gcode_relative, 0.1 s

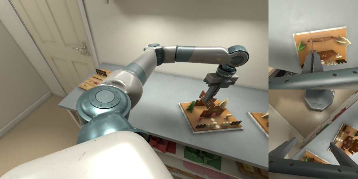R 601 -25 300, 0 0 -100, 0 100 0, 128. L 624 322 135, 0 -1 -100, 97 -26 0, 5. Base. Head 69 43. Camera 87 79 603, 26 68 -68, 93 -36 0

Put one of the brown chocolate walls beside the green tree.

T2 G91 G1 X0.0 Y0.1 Z-2.4 A0.0 B0.0 C0.0 S0.4
